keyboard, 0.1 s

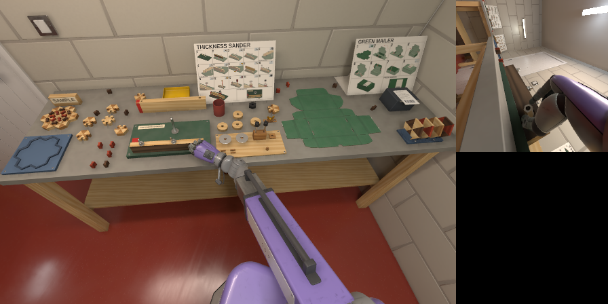R -150 736 577, -50 49 72, -74 -67 -6, 10, tips 15 27 122, 15 68 123, 6 36 86, -8 31 78, -18 32 70. Base. Camera 781, 0 80 60, 100 0 0

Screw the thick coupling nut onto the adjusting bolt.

> j1 x1
